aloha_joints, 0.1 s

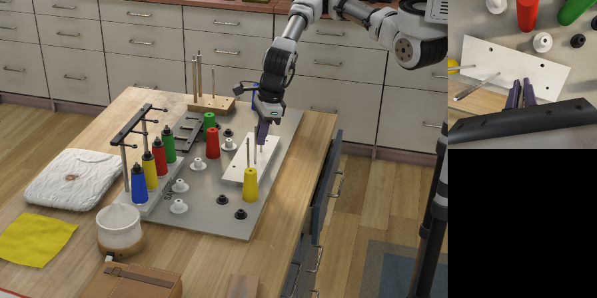R joints 42 97 -98 131 -99 74 60, 607 160 67, 16 10 -98, 51 -86 0, 8. Torso joints 622. Base. Camera 234 1516 897, 28 -80 -52, -95 -33 -1
[0.736, 1.692, -1.715, 2.294, -1.736, 1.287, 1.053, 0.07, 0.622, 0.000, 0.000, 0.000]

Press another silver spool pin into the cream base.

[0.733, 1.694, -1.711, 2.290, -1.721, 1.294, 1.048, 0.29, 0.622, 0.000, 0.000, 0.000]
